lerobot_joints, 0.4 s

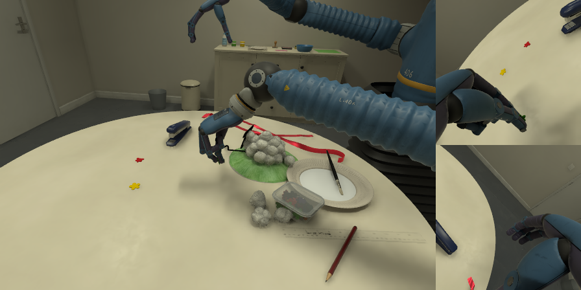R joints 111 10 -82 74 -114 86 -117, 873 127 339, 0 0 -100, 100 0 0, 116, tips 15 -27 139, 23 111 142, 6 111 142, -11 111 137. L joints 72 70 -60 101 60 -67 43, 780 529 87, 1 -5 -100, -98 -19 0, 0, tips 15 -29 144, 15 -44 141, 6 -35 78, -9 -36 58. Torso joints 238. Camera 692 1078 433, 14 -87 -48, -99 -16 2
{"right_j1.pos": 110.7, "right_j2.pos": 10.3, "right_j3.pos": -82.4, "right_j4.pos": 74.5, "right_j5.pos": -114.1, "right_j6.pos": 86.1, "right_j7.pos": -116.6, "right_grip.pos": 100, "right_thumb_x.pos": 15.0, "right_thumb_y.pos": -27.0, "right_thumb_z.pos": 138.7, "right_index_x.pos": 23.0, "right_index_y.pos": 110.7, "right_index_z.pos": 142.2, "right_middle_x.pos": 6.1, "right_middle_y.pos": 111.0, "right_middle_z.pos": 142.1, "right_ring_x.pos": -10.6, "right_ring_y.pos": 111.5, "right_ring_z.pos": 137.5, "left_j1.pos": 71.8, "left_j2.pos": 69.8, "left_j3.pos": -59.7, "left_j4.pos": 100.9, "left_j5.pos": 59.7, "left_j6.pos": -66.8, "left_j7.pos": 43.3, "left_grip.pos": 0, "left_thumb_x.pos": 15.3, "left_thumb_y.pos": -29.1, "left_thumb_z.pos": 144.2, "left_index_x.pos": 15.3, "left_index_y.pos": -43.8, "left_index_z.pos": 141.0, "left_middle_x.pos": 6.3, "left_middle_y.pos": -35.2, "left_middle_z.pos": 77.9, "left_ring_x.pos": -8.9, "left_ring_y.pos": -35.5, "left_ring_z.pos": 57.7, "t1.pos": 238.0}

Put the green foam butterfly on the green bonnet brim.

{"right_j1.pos": 110.7, "right_j2.pos": 10.3, "right_j3.pos": -82.4, "right_j4.pos": 74.4, "right_j5.pos": -114.1, "right_j6.pos": 86.1, "right_j7.pos": -116.7, "right_grip.pos": 100, "right_thumb_x.pos": 15.0, "right_thumb_y.pos": -27.0, "right_thumb_z.pos": 138.7, "right_index_x.pos": 23.1, "right_index_y.pos": 110.7, "right_index_z.pos": 142.2, "right_middle_x.pos": 6.1, "right_middle_y.pos": 110.9, "right_middle_z.pos": 142.1, "right_ring_x.pos": -10.6, "right_ring_y.pos": 111.5, "right_ring_z.pos": 137.5, "left_j1.pos": 67.9, "left_j2.pos": 77.6, "left_j3.pos": -57.8, "left_j4.pos": 108.9, "left_j5.pos": 73.0, "left_j6.pos": -58.4, "left_j7.pos": 27.6, "left_grip.pos": 0, "left_thumb_x.pos": 13.3, "left_thumb_y.pos": -38.0, "left_thumb_z.pos": 144.2, "left_index_x.pos": 16.6, "left_index_y.pos": -35.8, "left_index_z.pos": 137.4, "left_middle_x.pos": 6.3, "left_middle_y.pos": -35.2, "left_middle_z.pos": 73.9, "left_ring_x.pos": -8.9, "left_ring_y.pos": -34.9, "left_ring_z.pos": 58.1, "t1.pos": 237.9}
